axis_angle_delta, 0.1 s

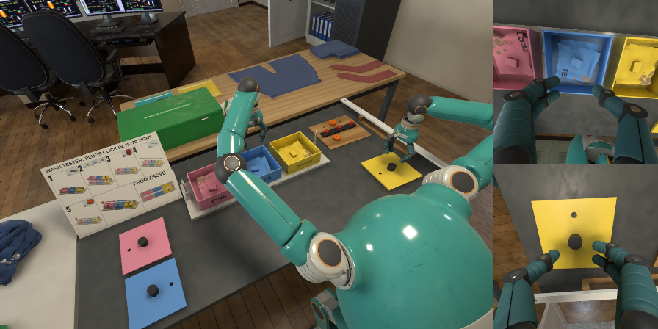R 337 -348 99, -1 0 -100, 100 -5 -1, 49, tips 0 -34 146, 12 33 147, -12 33 147. L 602 165 205, 0 0 -100, 0 -100 0, 49, tips 0 34 146, 12 -32 147, -12 -32 147. Base. Camera -93 468 850, 66 -25 -71, -43 -90 -9

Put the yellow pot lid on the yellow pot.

right position: 0.0 -0.1 -0.8; gripper: 4.9; thumb: 0.0 0.0 0.0; index: 0.0 0.0 0.0; middle: 0.0 0.0 0.0
left position: 0.0 0.0 0.0; gripper: 4.9; thumb: 0.0 0.0 0.0; index: 0.0 0.0 0.0; middle: 0.0 0.0 0.0
base: 0.0 0.0 0.0
